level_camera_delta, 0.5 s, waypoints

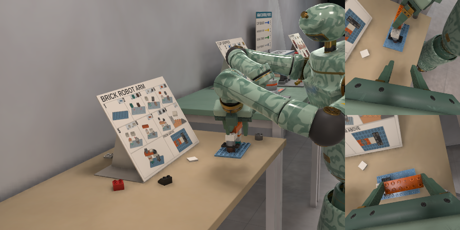R 209 378 1395, -44 88 19, 40 0 92, 94. L 186 345 1191, 18 82 54, 94 2 -33, 45. Base. Camera 1230, -1 23 97, 100 5 0

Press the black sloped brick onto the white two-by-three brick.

R500500500499499499515 L499500500500500500500 B500499500
